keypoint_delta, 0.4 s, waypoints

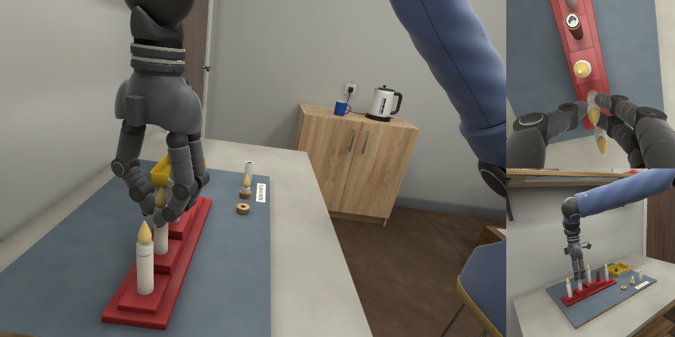R -105 220 364, 0 100 -1, 94 -1 -33, 7, tips 0 -15 176, 15 15 178, -15 14 178. Camera 1198, 5 38 92, 99 -12 0

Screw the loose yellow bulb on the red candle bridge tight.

R502498502517501511482501492t500509496i500493497m500493497
